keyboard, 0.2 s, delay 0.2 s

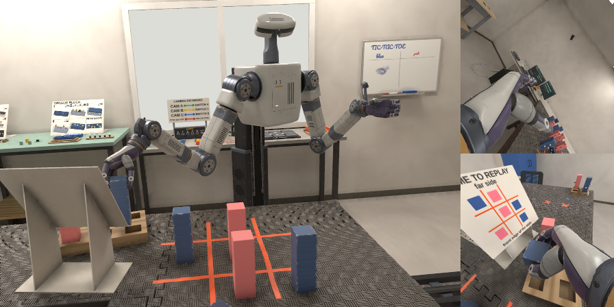R -362 345 1011, 14 79 -60, -97 -1 -25, 42, tips 15 17 124, 21 74 125, 4 74 125, -12 74 122, -28 69 109. L 577 173 1346, -47 -16 -87, -88 1 47, 96, tips 15 12 123, 21 -106 124, 4 -106 125, -13 -107 122, -28 -104 102. Base. Camera 534, -1 25 97, 100 5 0

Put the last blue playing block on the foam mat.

R> d43 r1 w10 e2 x15 thumb 0 -5 3 index 0 3 2 middle 1 1 1
